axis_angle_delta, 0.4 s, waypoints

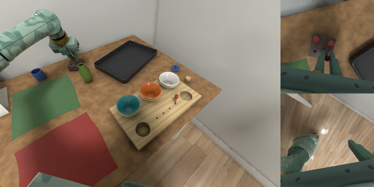R 312 -477 266, 0 0 -100, 0 -100 0, 110. L 653 471 71, 27 10 -96, 36 -93 1, 13. Base. Head 11 51. Camera 196 15 441, 61 12 -78, 20 -98 0

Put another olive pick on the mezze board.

right position: 0.0 0.0 0.0
left position: -0.2 -0.6 9.1; rotation: -0.10 0.10 -0.99 0.3; gripper: 1.0
base: 0.0 0.0 0.0
